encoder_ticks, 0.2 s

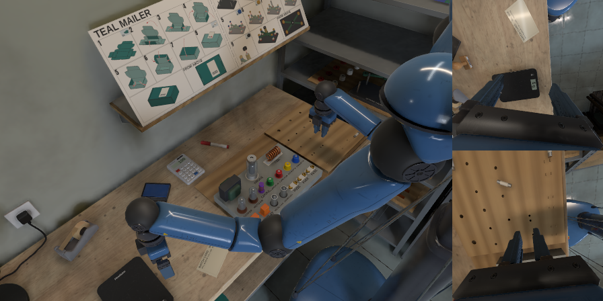R joints 11 -5 111 -7 -105 -93, 390 -301 942, -2 -12 -99, -99 17 0, 25. L joints 34 27 86 0 -114 26, 501 495 1046, 0 0 -100, -86 50 0, 94. Torso joints 816. Base. Camera 85 670 1880, 44 -52 -73, -80 -59 -7
2170,1988,3306,1968,853,993,25,2430,2360,3029,2047,752,2346,94,816,0,0,2048

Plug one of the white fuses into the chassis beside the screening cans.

2267,1949,3318,1941,895,894,25,2429,2361,3029,2046,752,2347,94,816,0,0,2048
